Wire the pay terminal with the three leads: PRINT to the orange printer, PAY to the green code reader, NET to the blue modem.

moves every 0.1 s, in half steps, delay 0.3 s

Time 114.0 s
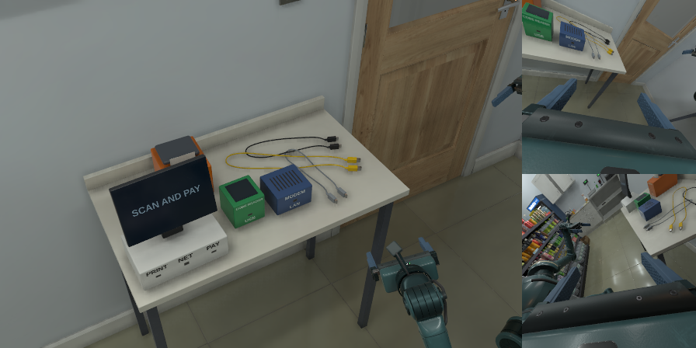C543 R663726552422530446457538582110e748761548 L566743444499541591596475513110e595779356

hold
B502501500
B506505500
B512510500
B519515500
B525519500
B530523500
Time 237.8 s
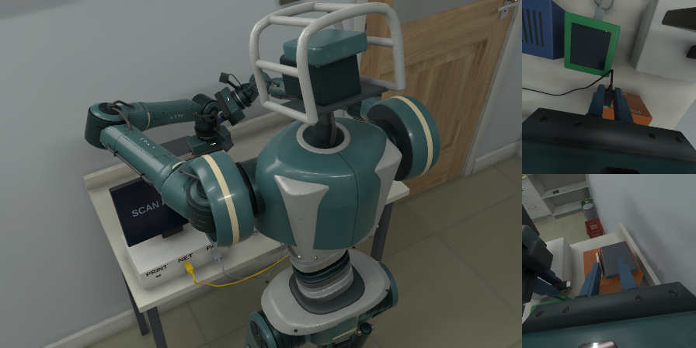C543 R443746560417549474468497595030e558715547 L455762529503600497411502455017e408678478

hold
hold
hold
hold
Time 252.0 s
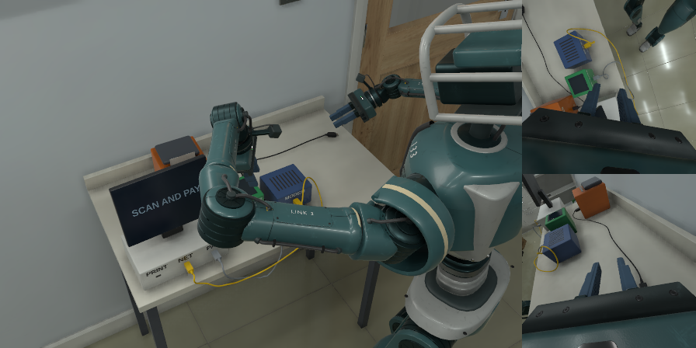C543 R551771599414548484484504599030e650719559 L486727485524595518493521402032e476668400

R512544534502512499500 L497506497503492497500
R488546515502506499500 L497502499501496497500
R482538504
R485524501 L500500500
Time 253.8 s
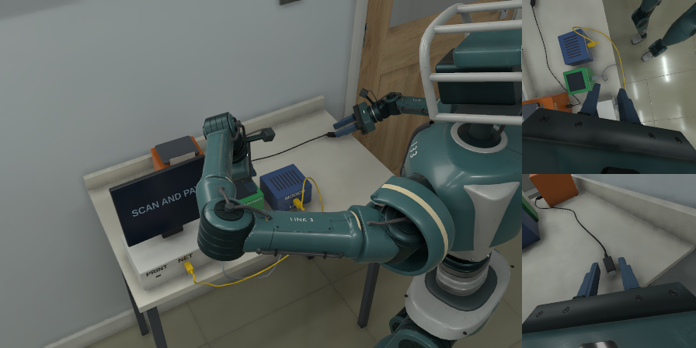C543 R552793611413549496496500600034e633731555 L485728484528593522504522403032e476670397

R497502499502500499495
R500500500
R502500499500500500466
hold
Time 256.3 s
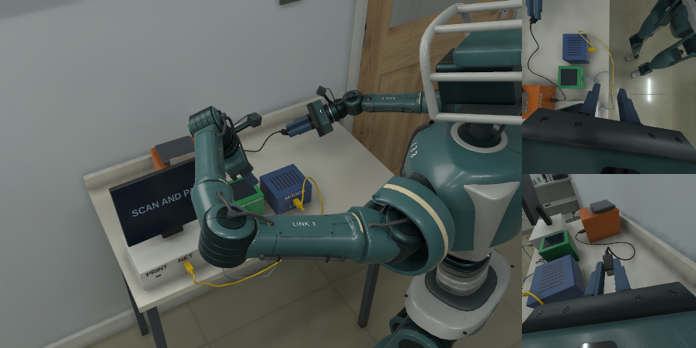C543 R506763574408536483479493598017e626725559 L485718479540589523531511405032e477669392

R417476432504488500500 L498508494502486495500
R417476432504488500500 L498510494502488495500
R417474432504488500500 L498510494502488495500
R417476432503488501500 L496508495502486495500
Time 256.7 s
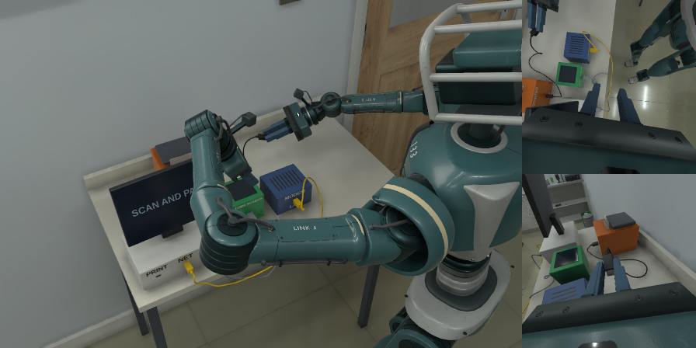C543 R488756559410536476471490595017e610723558 L485718478541587528541510409032e477670388

R419476432503488501500 L496508495502486495500
R425478430504488500500 L498508494502486495500
R435480428506486500500 L497510492502484495500
R465488417506482500500 L495512493502480495500
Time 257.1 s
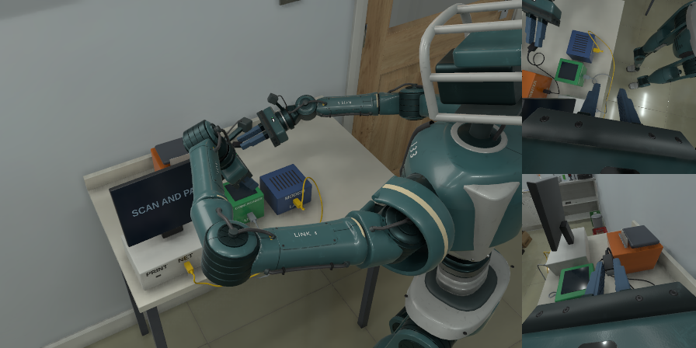C543 R470751545412536468462487591017e592720551 L484720476542585533550509414032e478673385

R495494406506480500500 L495514491504478492500
R520502399507476502500 L494516489505476490500
R536506395507474502500 L494520489505474490500
R547512402508472497500 L493532492508474493500
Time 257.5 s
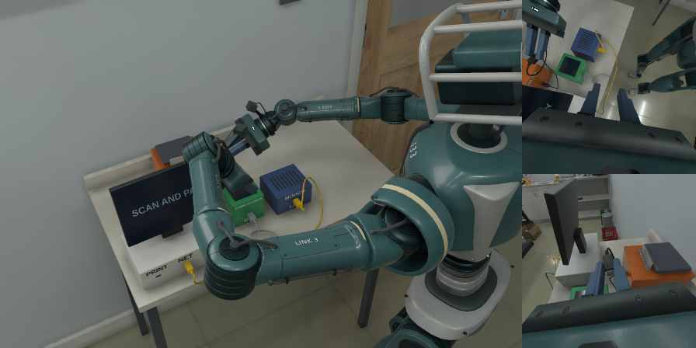C543 R462748527417538459451483585017e582718545 L483723475540582541562508422032e480675379

R554518410506468493500 L493544494512476493500
R563522417507466489500 L492556496518478496500
R568528426506466487500e508492510 L491566499518480498500e515522471
R564526436506468487500e505492507 L495568504518482498500
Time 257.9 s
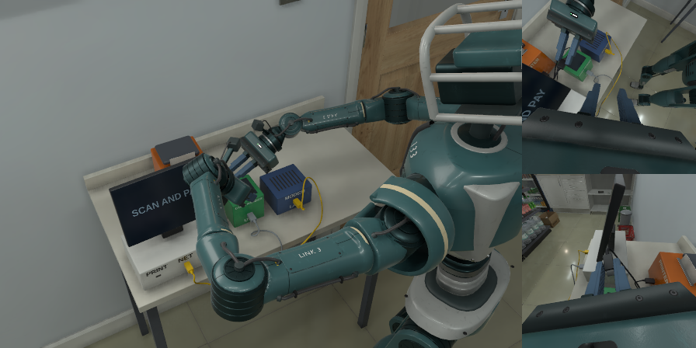C543 R471750505427541445434480572017e585718547 L482730473536577553576508436032e482680372

R556524445504472488500 L498564511516484498500
R536516465504482492500 L504558522510490498500
R519506482501490497500 L510550533504496500500
R507502495 L510536533502498499500
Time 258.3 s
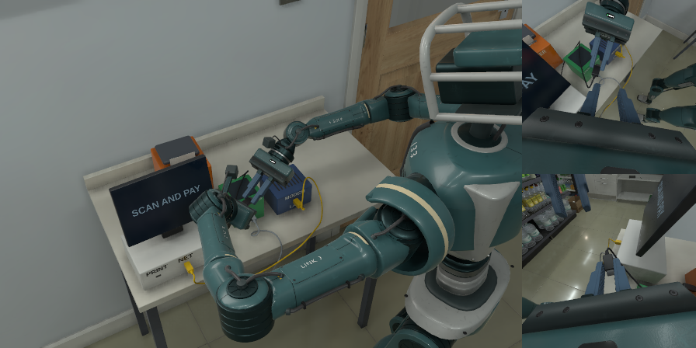C543 R484756491446550432417484554017e586718548 L481744474530568567584514448032e484685368

L508522521
L503508509
hold
L501500502
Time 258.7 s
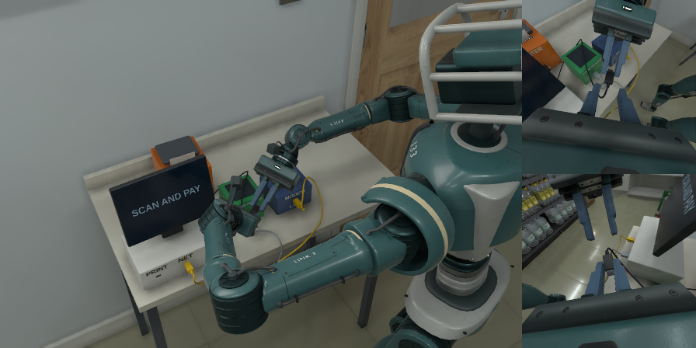C543 R487757489450551430415484550017e586718548 L483752480529566569586515450032e481687374

hold
hold
hold
L502506506499500503500
L505512513
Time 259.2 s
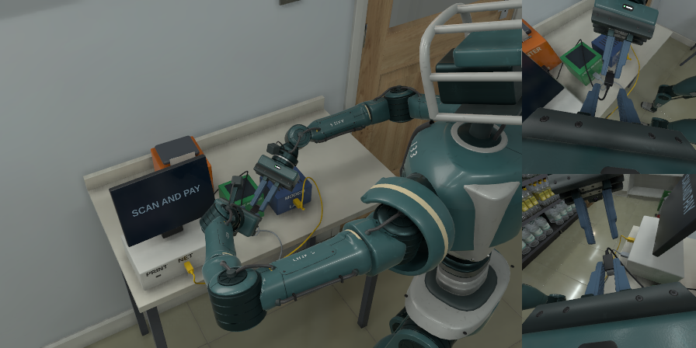C543 R487757489449551430415484550017e586718548 L483752480529566569586515450032e481687374

L510518520498500501500
L508522523496500501500
L508520521
L506514517
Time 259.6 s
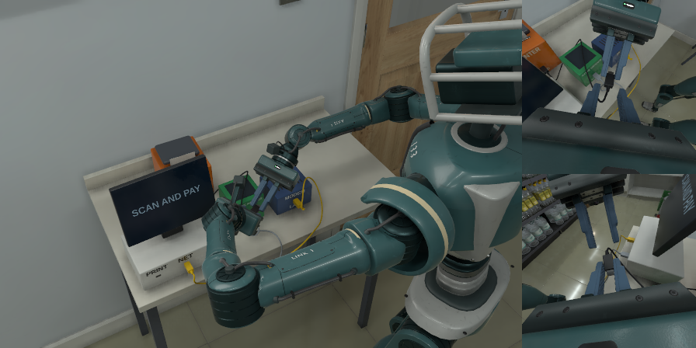C543 R487757489449551430415484550017e586718548 L484755483528567569585515450032e480687377

L504510511
L502506506
L501504504
Le496492506
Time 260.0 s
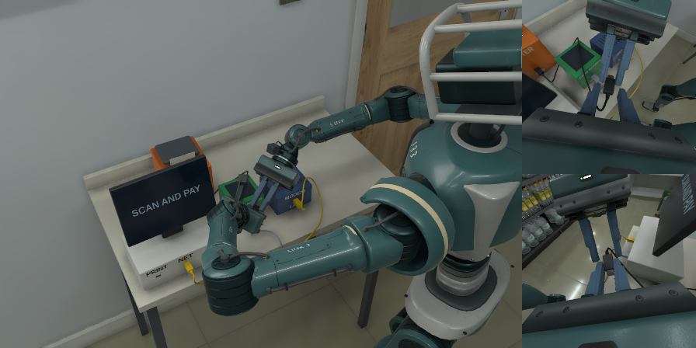C543 R487757489449551430415484550017e586718548 L485758487528568568585516450032e478688382

hold
L500500500500500500468
hold
hold
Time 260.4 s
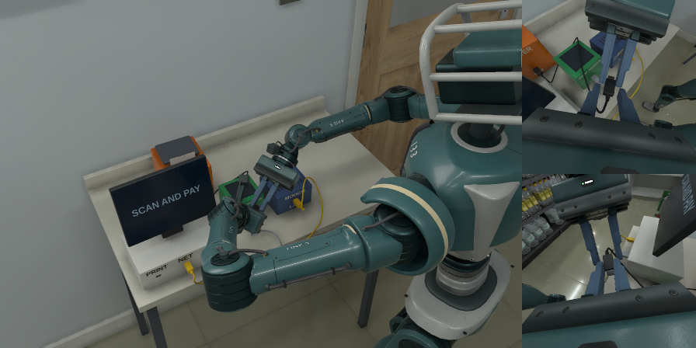C543 R487757489449551430415484550017e586718548 L486759487527568568585516450032e477687383

hold
hold
hold
R500500500502500499515
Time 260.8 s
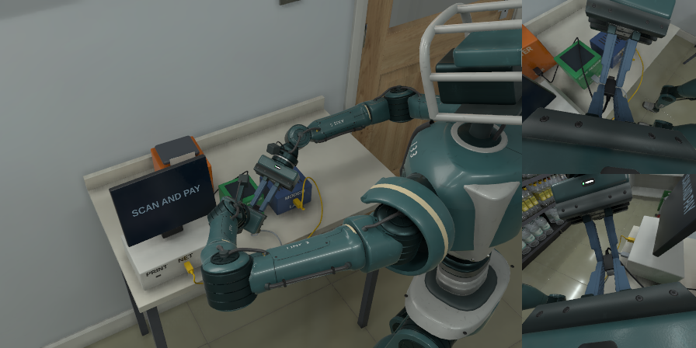C543 R487757489450551430415485550017e586718548 L485759487527568568585515450017e477687383

R500500500502500499513
hold
L500498500
R505496507
R513488517
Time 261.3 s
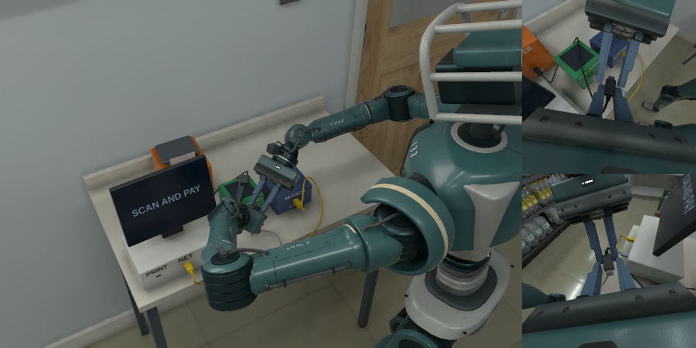C543 R487757489450551430415484550030e586718548 L486759487528568568585515450017e477687383

R522476530 L497502497500498500500
R530468542498500501500 L490504495500494500500
R530472540 L478508487502486499500
R520482525 L461514476504476499500
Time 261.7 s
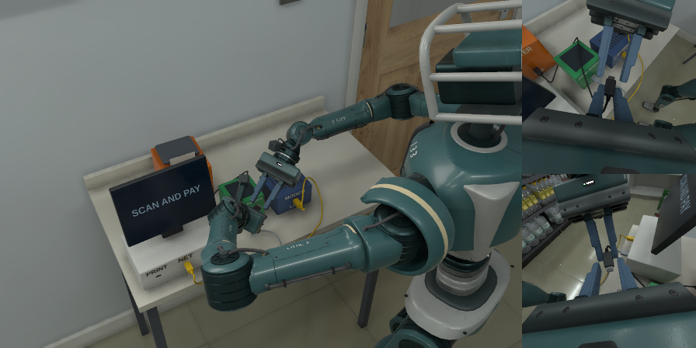C543 R489754492450551431415484550030e589716551 L485759487527568568585515450017e477687383

R508490510 L446518464505470496500
L439520461507466495500
L436522460507462495500
L435526456505462496500
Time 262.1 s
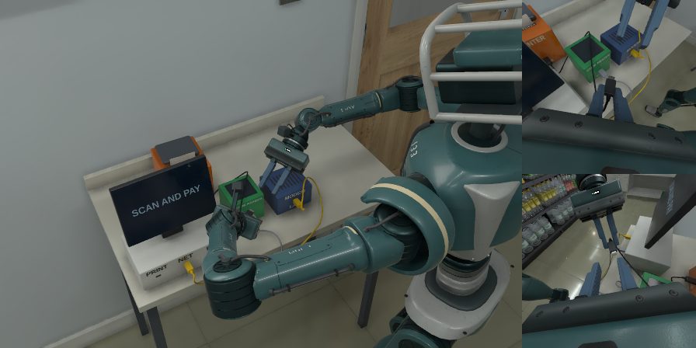C543 R494750498449551430415485550030e594714555 L478761482517566573592515465017e480688377

L433528452505462496500
L429530447507462495500
L427534442506464493500
L428536437505464492500
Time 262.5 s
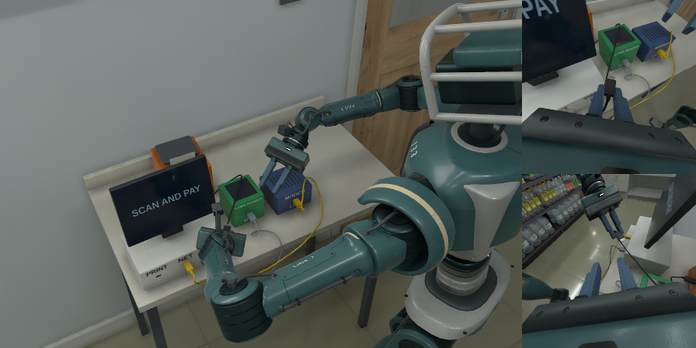C543 R494750498449551430415485550030e594714555 L464767473498562578599513492017e483691369

L428536437506464493500
L430536437504464494500
L430538438504466494500
L432538442506466493500
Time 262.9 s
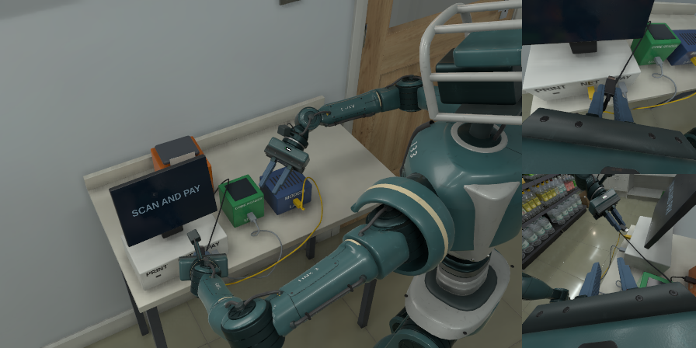C543 R494750498449551430415485550030e594714555 L448774460480559578598507520017e488697363

L437540457507470495500
L446538480508480497500
L461534499506488500500
L477526508505494502500
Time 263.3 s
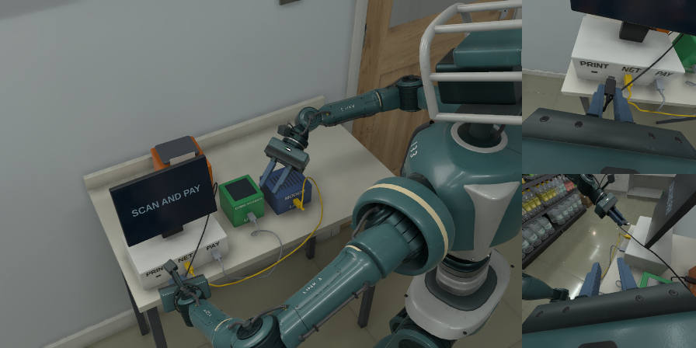C543 R494750498449551430415485550030e594714555 L433783448464558573590501543017e491705361

L488516509
L496506506
hold
hold
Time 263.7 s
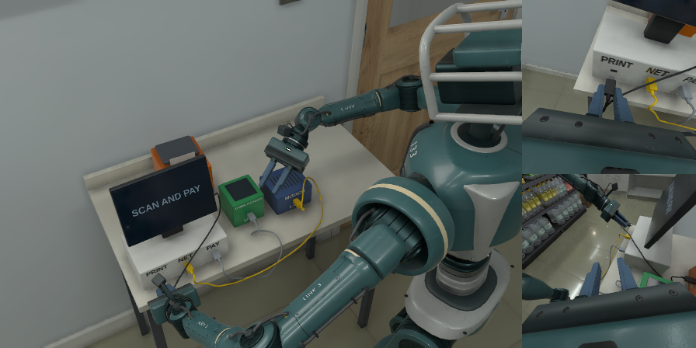C543 R494750498449551430415485550030e594714555 L428789449460555574588500548017e492714365

hold
hold
L500500504500498500500
L500500511
L500502517502498499500
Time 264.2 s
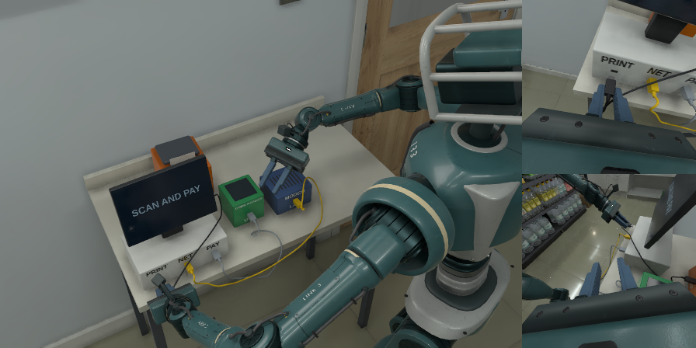C543 R494750498449551430415485550030e594714555 L427789449460555574588500548017e492714365

L496502518
L495500517501498502500
L494500513
L496500508
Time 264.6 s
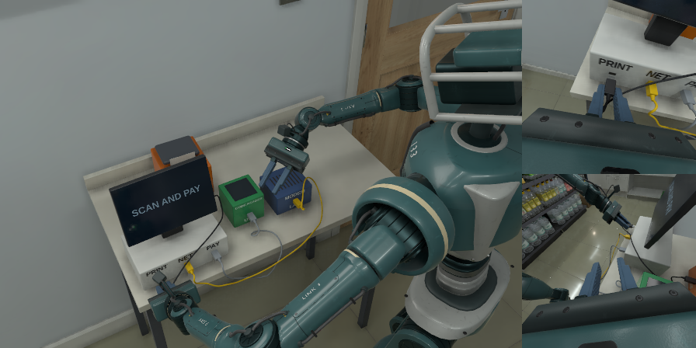C543 R494750498449551430415485550030e594714555 L427789452459554573587499549017e491715367

L496498506
L498498505
hold
hold
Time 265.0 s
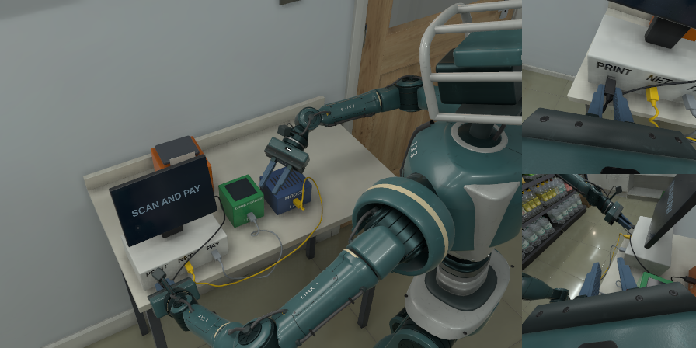C543 R494750498450551430415485550030e594714555 L426789454458554573587500550017e491716368

L498498505
L496498508
L494498513
L491498516
L491498516
R499502503 L493500515
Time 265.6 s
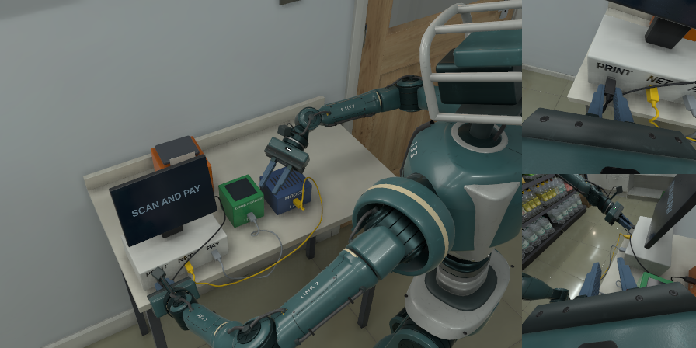C543 R494750498449551430415485550030e594714555 L426789454458554573587500550017e490716369

hold
hold
hold
L496500508
L500498504
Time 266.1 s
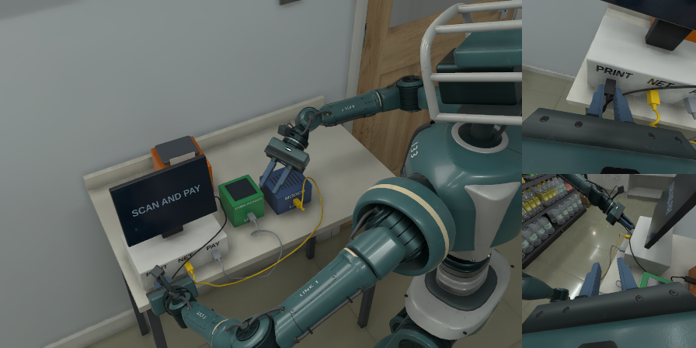C543 R494750498449551430415484550030e594714555 L425789455458554573587500550017e490716370

L501498502
L502500499
L504500499
hold
hold
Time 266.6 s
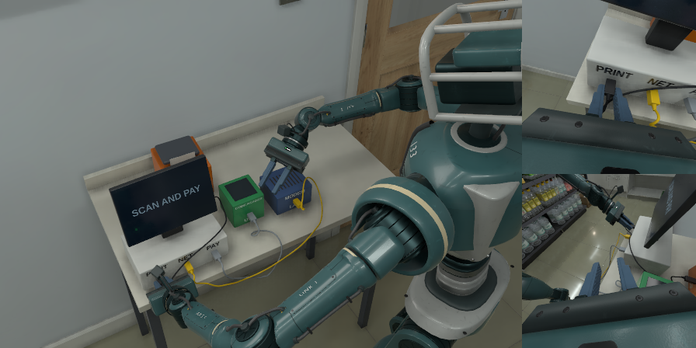C543 R494750498449551430415485550030e594714555 L425789455458554573587500550017e490716369

L504500499499500498515
L504500499499500498513
L501498497
hold
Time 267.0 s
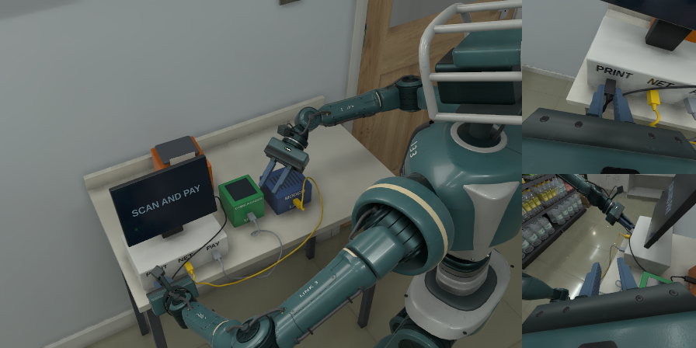C543 R494750498449551430415485550030e594714555 L426789455458554573587500550021e490716369

hold
L502494495
L508484486
L510472471501500502500
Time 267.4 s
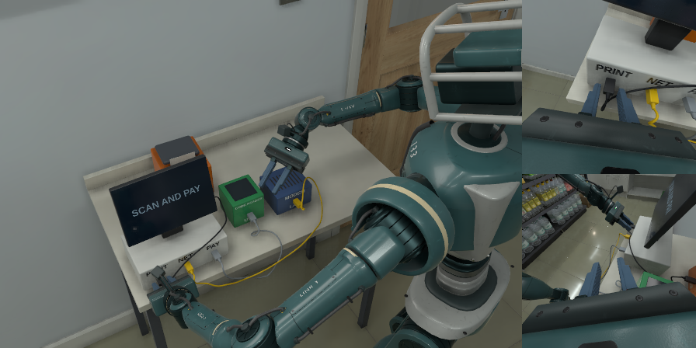C543 R494750498449551430415485550030e594714555 L426789455458554573587500550030e490715369

L510462453
L504452437
L498446430
L497440439
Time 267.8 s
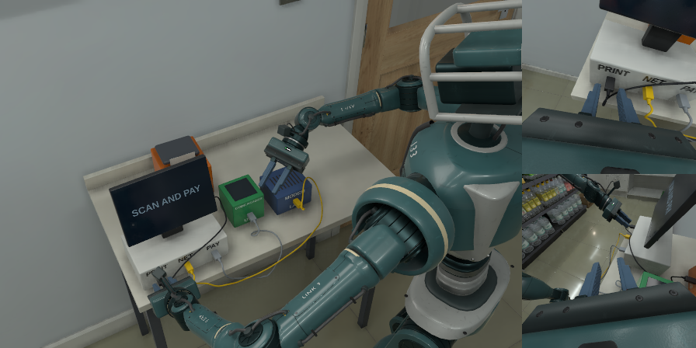C543 R494750498450551430415485550030e594714555 L428783448458554573587500550030e492711363

L496436455
L497444475
L499460492
R500500500 L500480500
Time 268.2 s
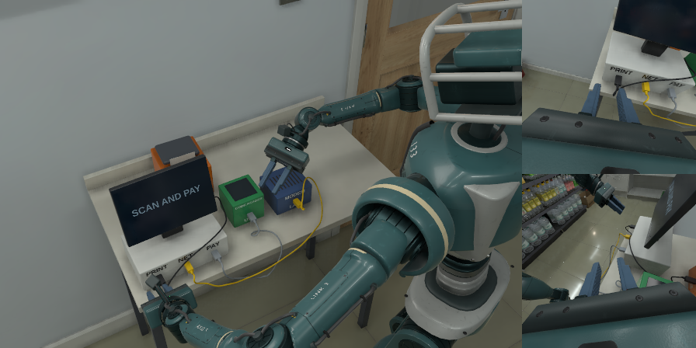C543 R494750498450551430415485550030e594714555 L427770435457554573586500550030e495697354

hold
hold
hold
hold
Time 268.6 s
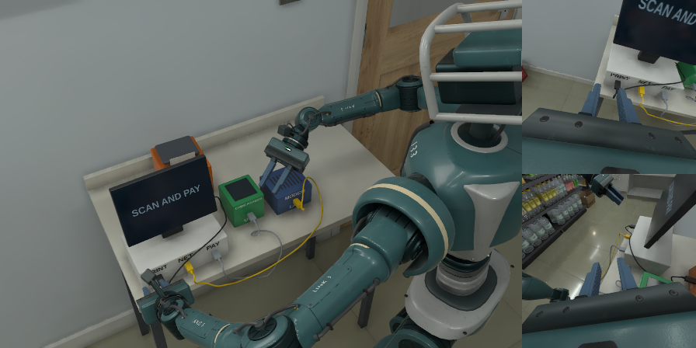C543 R494750498449551430415485550030e594714555 L427765434458554573587500550030e495691354

hold
hold
hold
hold
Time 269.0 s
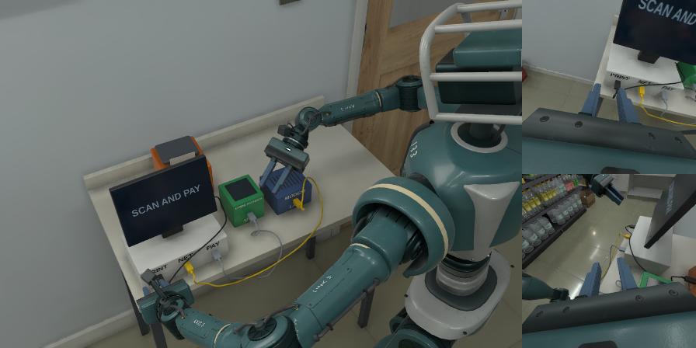C543 R494750498449551430415485550030e594714555 L427765434458554573587500550030e495691354

hold
hold
hold
hold
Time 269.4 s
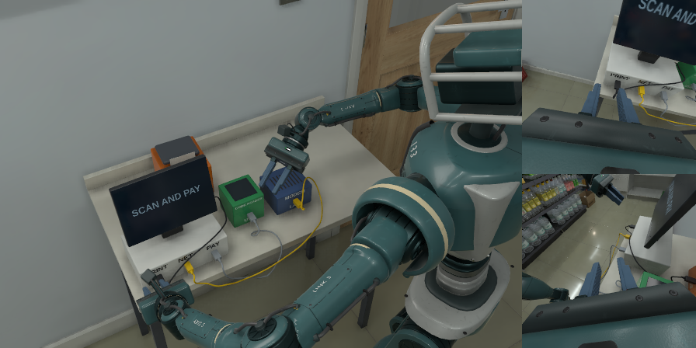C543 R494750498449551430415485550030e594714555 L427765434458554573587500550030e495691354

done
